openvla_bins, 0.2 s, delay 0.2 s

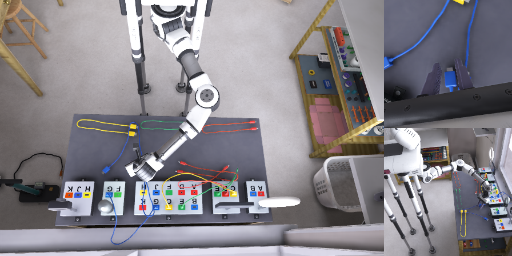R -256 149 1189, -36 -6 93, 83 -47 29, 27. Base. Camera 1980, 10 -39 -92

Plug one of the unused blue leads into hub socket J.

125 132 126 128 128 128 62 128 128 128
